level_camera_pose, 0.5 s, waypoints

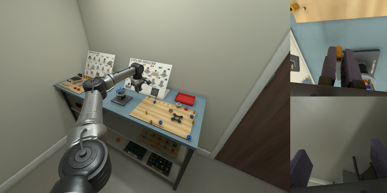R 261 289 -490, 0 100 0, 10 0 -99, 94. L -56 460 751, 0 100 1, -70 0 -71, 12. Base. Head 84 35. Camera 580, 0 57 82, 100 0 0
R565572128500600500510500401094 L486615438500600501430500429012 B500500500 E500500

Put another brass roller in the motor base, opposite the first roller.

L449605437500600500449500414008
